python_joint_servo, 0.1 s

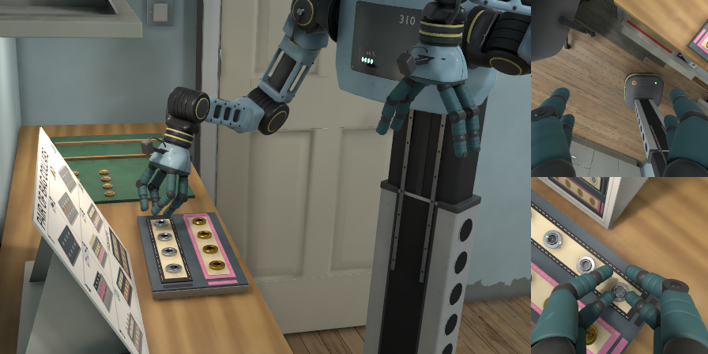R joints 2 25 -6 111 24 -83 97, 491 -274 926, 42 6 -91, 12 -99 -1, 13, tips 19 -15 131, 19 14 131, -19 14 131, -19 -15 131. L joints 126 65 -110 109 108 -98 133, 431 290 1209, 0 0 -100, 0 -100 0, 112, tips 19 66 131, 19 -66 131, -19 -66 131, -19 66 131. Torso joints 817. Base. Camera 1326 813 1494, -68 -65 -34, -70 71 5
right.servo_j([0.028, 0.437, -0.101, 1.938, 0.412, -1.449, 1.700])
right.gripper.move(0.013)
right.move_thumb(0.019, -0.015, 0.131)
right.move_index(0.019, 0.014, 0.131)
right.move_middle(-0.019, 0.014, 0.131)
right.move_ring(-0.019, -0.015, 0.131)
left.servo_j([2.203, 1.130, -1.918, 1.898, 1.892, -1.705, 2.315])
left.gripper.move(0.112)
left.move_thumb(0.019, 0.066, 0.131)
left.move_index(0.019, -0.066, 0.131)
left.move_middle(-0.019, -0.066, 0.131)
left.move_ring(-0.019, 0.066, 0.131)
torso.move(0.817)
base.move(0.000, 0.000, 0.000)

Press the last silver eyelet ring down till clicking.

right.servo_j([0.045, 0.445, -0.088, 1.978, 0.428, -1.505, 1.708])
right.gripper.move(0.039)
right.move_thumb(0.019, -0.033, 0.131)
right.move_index(0.019, 0.032, 0.131)
right.move_middle(-0.019, 0.032, 0.131)
right.move_ring(-0.019, -0.033, 0.131)
left.servo_j([2.203, 1.131, -1.919, 1.899, 1.891, -1.704, 2.315])
